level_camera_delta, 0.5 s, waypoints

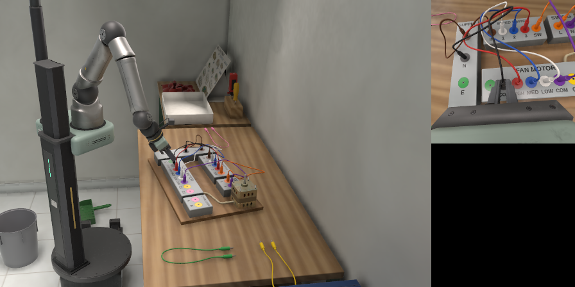R -139 855 1633, 52 83 20, 37 0 -93, 11. Base. Camera 1805, 2 43 90, 100 -5 0

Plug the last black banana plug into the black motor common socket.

R500519500500500500490 B500500500
